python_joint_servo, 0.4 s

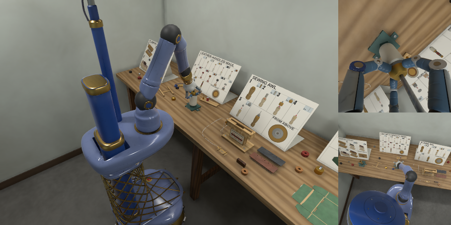R joints 13 22 31 132 -75 11 71, 488 117 910, 42 12 -90, 87 23 44, 32, tips 0 -16 127, 25 11 132, -26 12 132. Torso joints 534. Base. Camera -328 -789 1659, 45 67 -60, 82 -57 -3
arm.servo_j([0.227, 0.384, 0.545, 2.299, -1.301, 0.185, 1.235])
arm.gripper.move(0.032)
arm.move_thumb(0.000, -0.016, 0.127)
arm.move_index(0.025, 0.011, 0.132)
arm.move_middle(-0.026, 0.012, 0.132)
torso.move(0.534)
base.move(0.000, 0.000, 0.000)

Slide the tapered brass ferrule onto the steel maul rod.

arm.servo_j([0.219, 0.385, 0.537, 2.297, -1.314, 0.184, 1.247])
arm.gripper.move(0.035)
arm.move_thumb(0.000, -0.018, 0.128)
arm.move_index(0.026, 0.012, 0.132)
arm.move_middle(-0.027, 0.013, 0.132)
